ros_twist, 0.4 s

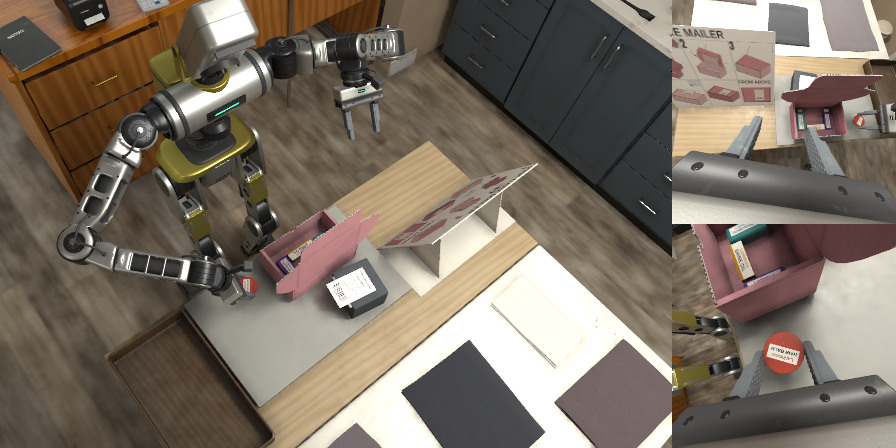R 428 -185 77, 9 49 -87, 98 -18 0, 52. L 385 222 395, 56 -15 -82, -26 -97 0, 60. Base. Camera 995 -516 1546, -33 38 -86, 64 76 9

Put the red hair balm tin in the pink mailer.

right_twist: {linear: {x: 0.001, y: -0.001, z: 0.045}, angular: {x: 0.00, y: 0.00, z: -0.11}}
right_gripper: {position: 0.042}
left_twist: {linear: {x: 0.000, y: 0.000, z: 0.000}, angular: {x: 0.00, y: 0.00, z: 0.00}}
left_gripper: {position: 0.060}
cmd_vel: {linear: {x: 0.000, y: 0.000}, angular: {z: 0.000}}
